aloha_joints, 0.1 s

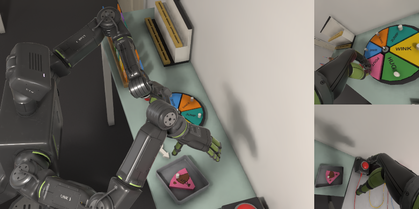R joints 114 37 -67 80 -103 103 -141, 534 -217 322, 0 0 -100, 100 0 0, 96, tips 15 -12 123, 21 106 124, 4 106 125, -13 107 122, -28 104 102. L joints 114 35 -112 115 78 -101 126, 448 204 47, -7 5 -100, -61 -80 0, 3, tips 15 -37 125, 23 -54 126, 6 -56 126, -10 -43 56, -22 -42 51. Torso joints 255. Camera 340 -1017 1478, 6 65 -76, 100 -7 2
[1.987, 0.619, -1.962, 2.015, 1.357, -1.768, 2.204, 0.03, 0.015, -0.037, 0.125, 0.023, -0.054, 0.126, 0.006, -0.056, 0.126, -0.010, -0.043, 0.056, -0.022, -0.042, 0.051, 1.994, 0.652, -1.169, 1.395, -1.797, 1.797, -2.461, 1.00, 0.015, -0.012, 0.123, 0.021, 0.106, 0.124, 0.004, 0.106, 0.125, -0.013, 0.107, 0.122, -0.028, 0.104, 0.102, 0.255]

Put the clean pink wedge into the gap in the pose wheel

[1.972, 0.605, -1.963, 1.986, 1.345, -1.758, 2.194, 0.00, 0.015, -0.046, 0.122, 0.023, -0.050, 0.124, 0.006, -0.050, 0.123, -0.010, -0.043, 0.056, -0.021, -0.042, 0.051, 1.994, 0.652, -1.169, 1.395, -1.797, 1.797, -2.461, 1.00, 0.015, -0.012, 0.123, 0.021, 0.106, 0.124, 0.004, 0.106, 0.125, -0.013, 0.107, 0.122, -0.028, 0.104, 0.102, 0.255]
